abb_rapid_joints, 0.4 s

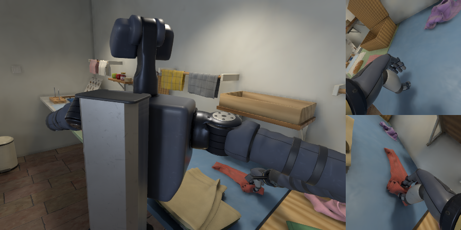R joints 98 111 -137 126 18 -12 44, 366 -399 24, 29 2 -96, 92 28 28, 10, tips 15 32 125, 21 57 126, 4 58 125, -13 52 122, -28 54 109. L joints 50 61 -59 124 36 -78 65, 509 253 97, 4 1 -100, -99 -11 -5, 38, tips 15 -20 124, 21 -73 125, 4 -73 125, -13 -74 121, -28 -76 109. Torso joints 668. Base. Camera -454 -217 556, 93 24 -27, 27 -96 5
T_ROB_R: MoveAbsJ [98.1,111.5,-136.6,126.4,18.3,-11.7,44.3], vmax, fine, tool0;
T_ROB_R: g_MoveTo 10.3;
T_ROB_R: Set_thumb [14.7,32.2,124.5];
T_ROB_R: Set_index [20.9,57.1,125.8];
T_ROB_R: Set_middle [4.3,57.9,124.9];
T_ROB_R: Set_ring [-13.0,51.9,122.0];
T_ROB_R: Set_little [-27.6,53.8,109.3];
T_ROB_L: MoveAbsJ [49.6,60.7,-58.8,124.1,36.0,-78.4,65.2], vmax, fine, tool0;
T_ROB_L: g_MoveTo 38.4;
T_ROB_L: Set_thumb [15.3,-19.7,124.0];
T_ROB_L: Set_index [21.0,-73.3,124.9];
T_ROB_L: Set_middle [3.8,-73.0,125.4];
T_ROB_L: Set_ring [-12.7,-73.7,121.4];
T_ROB_L: Set_little [-28.0,-76.2,109.1];
Set_torso [667.8];
Set_base [0.0,0.0,0.0];

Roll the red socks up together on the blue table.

T_ROB_R: MoveAbsJ [81.6,102.8,-115.8,129.1,36.9,-27.3,35.4], vmax, fine, tool0;
T_ROB_R: g_MoveTo 7.3;
T_ROB_R: Set_thumb [14.8,34.2,124.1];
T_ROB_R: Set_index [20.9,54.9,125.1];
T_ROB_R: Set_middle [4.4,56.9,124.6];
T_ROB_R: Set_ring [-13.0,51.4,121.8];
T_ROB_R: Set_little [-27.4,54.5,109.3];
T_ROB_L: g_MoveTo 38.6;
T_ROB_L: Set_thumb [15.3,-19.8,124.0];
T_ROB_L: Set_index [21.1,-74.1,124.6];
T_ROB_L: Set_middle [3.8,-73.0,125.5];
T_ROB_L: Set_ring [-12.7,-73.8,121.4];
T_ROB_L: Set_little [-27.9,-76.3,109.1];
